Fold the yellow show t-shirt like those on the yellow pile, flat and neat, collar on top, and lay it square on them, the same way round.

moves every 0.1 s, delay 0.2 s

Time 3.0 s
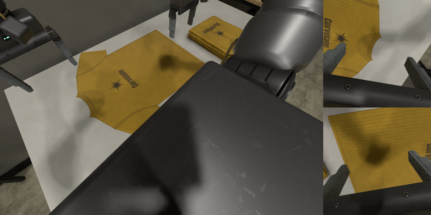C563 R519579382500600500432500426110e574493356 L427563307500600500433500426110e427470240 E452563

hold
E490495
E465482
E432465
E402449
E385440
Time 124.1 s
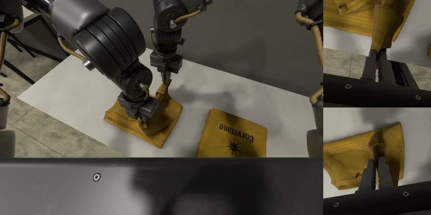C560 R499610345499600501591501458007e552511325 L478610300498600501591502458006e432514327 E500560

R473529512502500504500 L473529512502500504500e492513504
R473528512502500503500 L473527512
R474527512 L474527511501500502500
R474528512501500502500 L474527512501500502500
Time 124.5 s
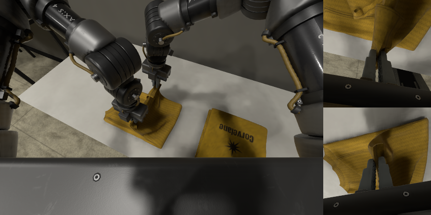C560 R489620349493600503590507458007e544521327 L468620304493600503590508458006e428521329 E500560

R475528512501500502500e479533501 L475528512501500502500
R476527512502500502500e482538501 L475527512501500502500
R476527511502500502500e479539498 L476527511501500502500
R477527511501500502500e478536496 L476527511501500502500
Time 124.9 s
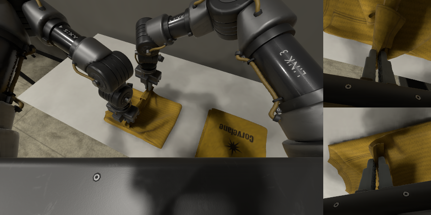C560 R478633355491599504590510458007e535535327 L457633309491599504590510458006e418532330 E500560

R478525510501500502500e478533494 L478525510501500502500
R481522509e478529492 L480522509
R484518506501500501500 L485517506501500501500
R489512505501500501500 L489512504
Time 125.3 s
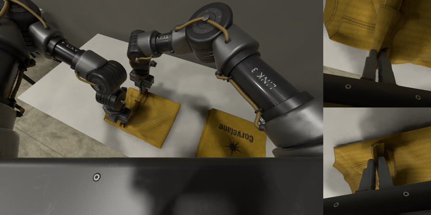C560 R469643359488599505590512458007e526548325 L448643314488599505590513458006e410541330 E500560

R495506502 L495506502501500501500
R499502501
hold
R500500500 L500500500
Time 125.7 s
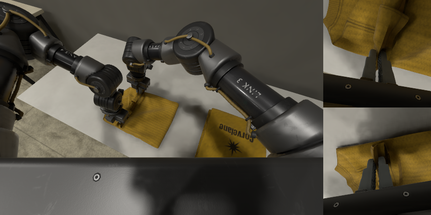C560 R467646360488599505590513458007e522552323 L445646315488599506590514458006e408544329 E500560

hold
R499500500
hold
hold
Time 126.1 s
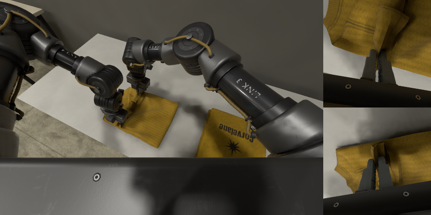C560 R466646360488599506590514458007e522552323 L445646315487599506590514458006e407544329 E500560

R501500500
hold
hold
R498501501501500501500 L499501501501500501500
R497503502501500503500 L497503502501500502500
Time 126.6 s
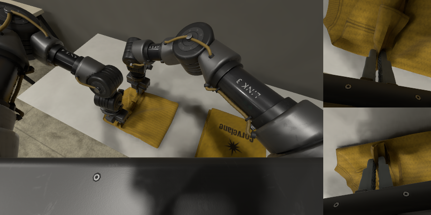C560 R466646360488599506590514458007e522552323 L445646315487599506590514458006e407544329 E500560

R496505502501500503500 L496505502501500503500
R496505502502500503500 L495505503502500504500
R494505502502500503500 L495505503502500504500
R495505502501500503523 L495505502502500503524
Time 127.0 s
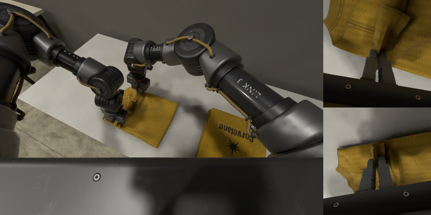C560 R465648361485599507589517458007e523554323 L444648315485599507589517458006e409545330 E500560

R496503501501500502500
L498501500
R500500500
hold
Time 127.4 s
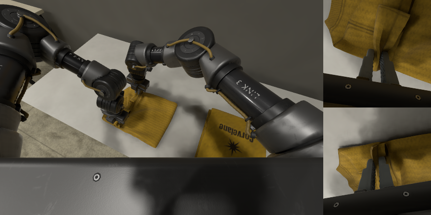C560 R463649361482598509589520459023e523555324 L442649316481598509589521458028e411546330 E500560

hold
R500500500
R497501501500500501500 L497501501500500501500
R493501503501500503500 L493501503501500503500
R489502505502500504500 L489502505502500505500
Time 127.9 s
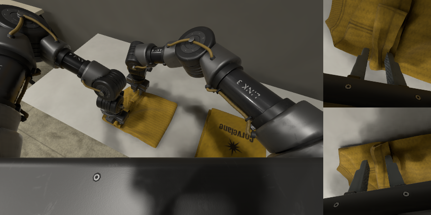C560 R463649362481598509589521459030e523555324 L442649316481598509588521458030e411546330 E500560

R486502507503500506500 L487502507503500506500
R486501506503500506500 L486502507503500506500
R486500506503500506500 L486500507503500506500
R487500506503500506500 L487500506503500506500
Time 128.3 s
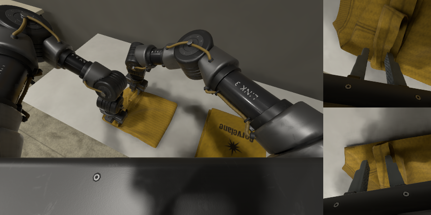C560 R459650364475596512587527459031e523557323 L438650319475596512587528459030e412547331 E500560

R487500505503500507500 L487499505503500506500e510497502
R489498505502500506500 L489498504502500505500e510493502
R490495505502500504500 L490495504502500504500e511490502
R491491504502500503500 L492491504502499503500e509485501
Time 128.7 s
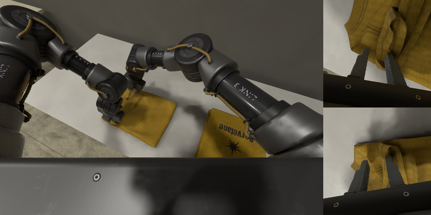C560 R453650366467593515584537460030e524559323 L432650321467593516584537460030e415546331 E500560

R493487502501500502506 L493487503501500503506e507483500
R498481501 L498481501500500501500e502479499
R503477500500500500513 L502477499500500500513e501478498
R507474498500500499500 L506474497499500499500e501474497
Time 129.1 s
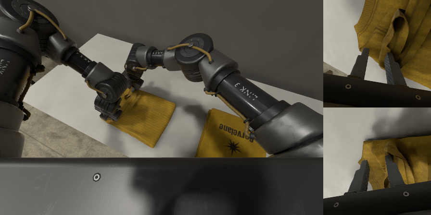C560 R451646367464592517583540461033e524556324 L430645322464592517583540461030e418539331 E500560

R509473496499500499507 L509474495499500499506
R511474495499500498500 L511474496499500498500
R512479494499500497500 L512479494499500497500
R514486493498500495500 L515485493498500496500
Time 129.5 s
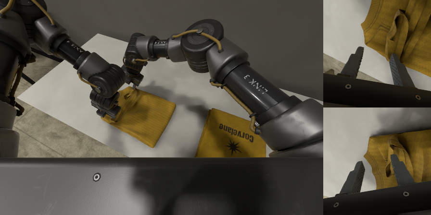C560 R453636366465592516583539461050e529548326 L432636321465592517584539461049e419529330 E500560

R517489492497500494500 L517490492497500494500
R521492490496500493500 L521492490496500493500
R525492489496500493500 L524492489496500493500
R528493487496500493500e513483503 L529493487497500493500
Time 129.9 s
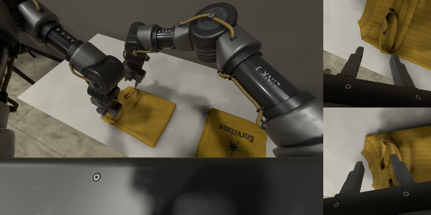C560 R459630363471595514586532460050e532542327 L438630318471595514586532460049e418524329 E500560

R532493485497500493500 L532493486497500493500
R535494484497500493500 L535494483497500494500
R538494483497500493500 L537494482497500494500
R541495481496500493500 L541495481496500493500e526496501
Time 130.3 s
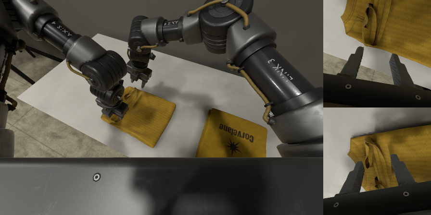C560 R473627357482598509589521458050e538536329 L451627312481598509589521458049e423522329 E500560

R543496480496499493500 L543496480496500493500e527497501
R546496478496499493500 L546497478496500493500e532499500
R549497477496500493500 L548497477497500493500
R548497477497500494500 L548497478497500493500
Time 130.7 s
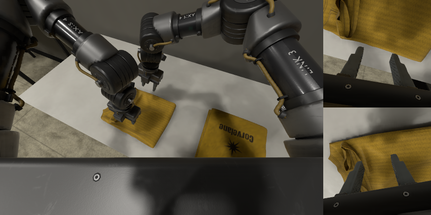C560 R487626351489599505590512458050e550531331 L466625305489599505590512458049e435521329 E500560

R545499479497500494500 L545498479497500494500
R535500483497500495500 L536500483498500495500
R526500488e515494499 L526500487499500496500
R514500493499500498500 L514500493499500498500
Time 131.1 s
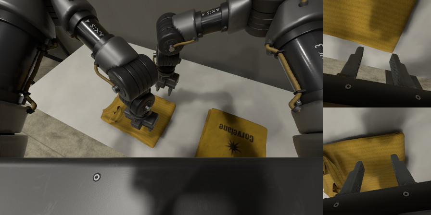C560 R505624342498600502591503458050e562528331 L484624297497600501590503457049e448522329 E500560

hold
hold
hold
hold
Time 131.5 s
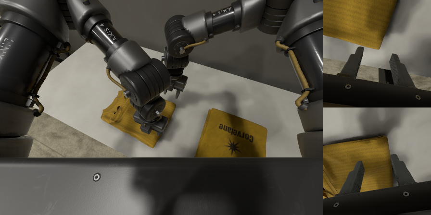C560 R511625340500600500591500458050e564527331 L490624294500600500590500457049e451523328 E500560

R501508498500501501500 L500509499501500501500
R503518496501501503500 L500518498501501502500
R505529494502502505500 L501529496502502505500
R506535494503502506500 L501535497503502506500
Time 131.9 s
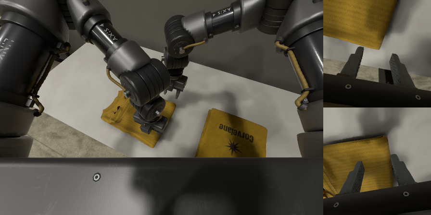C560 R511627339499600500590501457050e566530332 L490627294499600501590501457049e453526329 E500560

R506537493503503506500 L501537496504503507500
R504534494504502507497 L500533496504503506500
R501528496504502507500 L499528497504502506500
R500524497503502506500 L499524499503502505500
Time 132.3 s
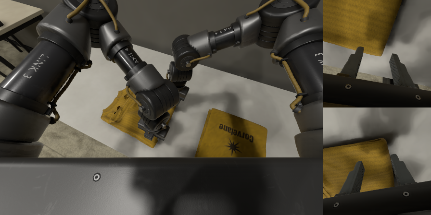C560 R513642336490599505588511454050e572542332 L489642292490599505588511454049e465538327 E500560

R500521499 L499521500502501504500
R500519500e500513500 L499519500
R500517500 L500516500e499521500
R500514500 L500514500e495523501
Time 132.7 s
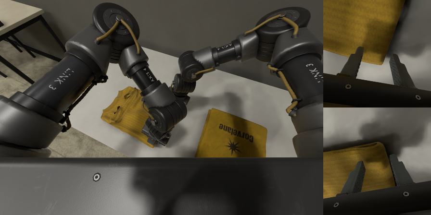C560 R513650336485599508587517453047e575550332 L489650292484598508587518453049e471547326 E500560

R500511500 L500511499e494519502
R500509500 L500509500e495516501
R500505500 L500505500e496510501
hold
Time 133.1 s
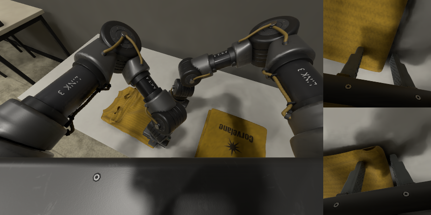C560 R513656336485599508587517453047e575553332 L490655292485598508587517453049e469554326 E500560

hold
R499503500500500500497 L499503500500501500495
R498503500500500501493 L498503501500500501491
R497503501 L497502501
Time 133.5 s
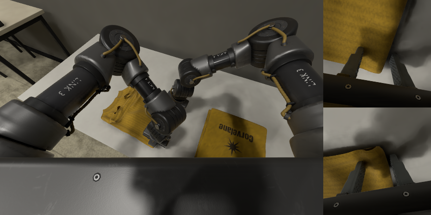C560 R513656336485599508587517453047e575553333 L490656292485599508587517453049e468555327 E500560

R496503501500500501490 L496502502500500501494
R497502502
R497502501500500501496 L497501502500500501494
R497502501 L497501502
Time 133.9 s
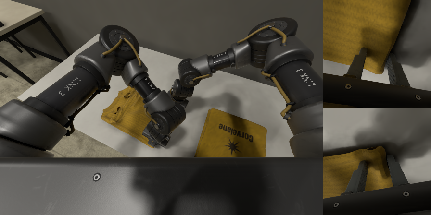C560 R512656336484598508587518453037e574554333 L489656293485598508587518453038e468555327 E500560

R498502501501500501496 L497501501501500501496
L497501501
R499502501500500500495 L497502501500500501494
R498501501 L497502502
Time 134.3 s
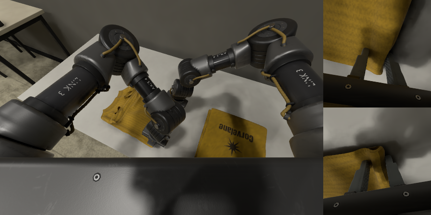C560 R511656337483598510586520454030e575554333 L488656293483598509586519453030e468555326 E500560

R498502501500501500495 L498502502500500500495
R498502502 L498501502
R498502502500500500495 L498501501500500500494
L497501502500500501500
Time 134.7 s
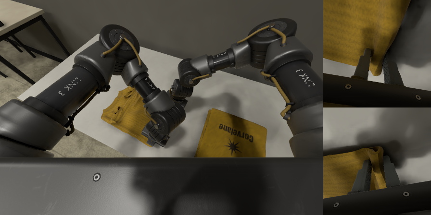C560 R511656337482598510586520453023e574554333 L487656293483598510586520453023e468555327 E500560

R498502501500500500490 L496501502500500501490
R498501501500500500490 L497501502500500500490
R498502501500500500493 L497501501500500500494
R498503501500500500493 L498502501500500500494
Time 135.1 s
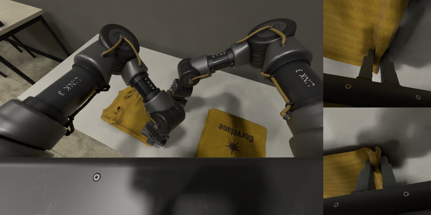C560 R510655338482598510586521453014e574554333 L486655294482598510586521453012e468555327 E500560

R499504500499500500495 L498502500500500500495
R500504500499500500495 L499502499499500500500
hold
R501504500500500499500 L499502500
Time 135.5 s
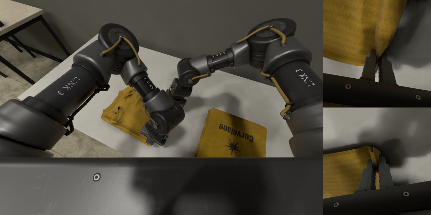C560 R509655338481598510586521453008e574554333 L486655294482598511586521453007e468554327 E500560

hold
hold
hold
hold
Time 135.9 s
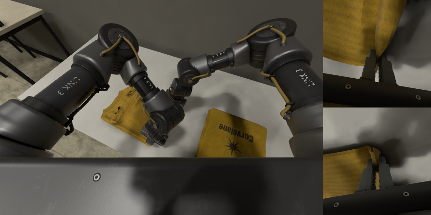C560 R509655338482598510586521453008e574554333 L486655294482598510586521453007e468554327 E500560

R501502500 L499500499
R501500500 L499498499
R501495500499500499500 L500494499
R501490500 L500489500499500499500
R501485500 L500485500
R501483500500500499500 L500483499
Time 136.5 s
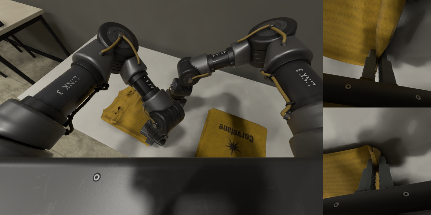C560 R510653338482598509586520453008e574552332 L486653294482598510586521453007e467552327 E500560

R500480500499500498500 L501480499499500499500
R500477500 L501477499499500498500
R500473500499500498500 L500473500499500498500
R500470500499500497500e496472499 L499470500499500498500e490470502
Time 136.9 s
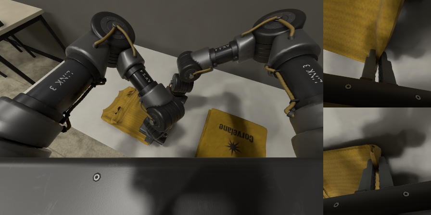C560 R510645338484598508586518453008e574546333 L486645294484598509586518453007e465545328 E500560

R500465501499500497500 L499466501498500498500e491456498
R500463501498500497500 L499464501498500498500e489451496
R499461501 L499461501498500498500e485453495
R499460501498500497500 L500460501498500497500
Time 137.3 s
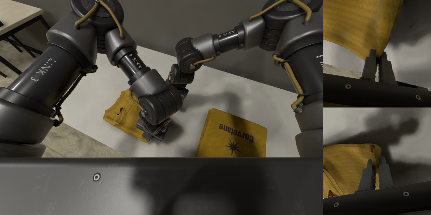C560 R510634338487599508587515453008e573534332 L486634294487599507587515453007e462530327 E500560

R499459502 L499459501
R499460502499500497500 L498460501499500498500
R499461502499499497500 L499461501499500498500
R499463502 L499463501498500498500
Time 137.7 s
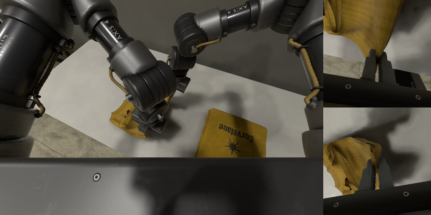C560 R509617339490599505587511452008e572522329 L486617295490599506587511453007e454514325 E500560

R499464502499500498500 L499464502498500498500
R500465502498500498500e497473490 L499465502
R498465502 L500466501499500498500
R499465502499500498500 L500466501
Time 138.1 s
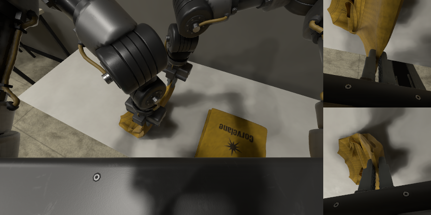C560 R509601339493600504588508453008e571512326 L485601295493600504588508452007e444502321 E500560

R499466501 L499466501499500499500e478474485
R500466502499500498500 L499466502499500499500e479475484
R500466502499500498500e494475487 L499466502499500499500e479478484
R500466503499500498500e492469482 L499466502499500498500e479481485
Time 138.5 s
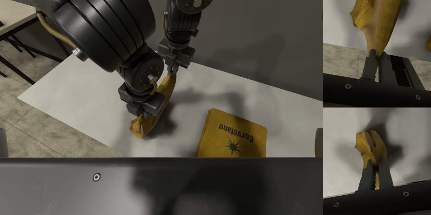C560 R509587340495600502588505453008e570503322 L485587296495600503588505452007e435492315 E500560

R499467502e491471482 L499467502e480482485
R498466502499500498500 L499467502499500498500e482484485
R499466502 L499467502e483484484
R500467503499500498500e488474480 L500467503499500499500
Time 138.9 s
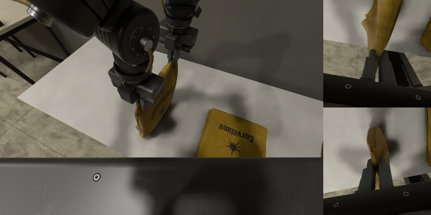C560 R509575341497600501588503453008e567492315 L485575297497600502588503452007e427484309 E500560

R499470502e488475479 L500469503499500499500
R499473502 L499473502499500499500
R499479501500500499500 L499479501499500499500
R500484501 L500485501
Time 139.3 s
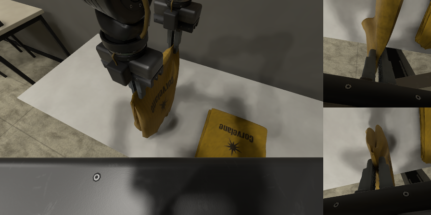C560 R508563342499600500588501452008e562483308 L484562298499600501588501453007e422479303 E500560

R500492501 L500492501
hold
hold
hold
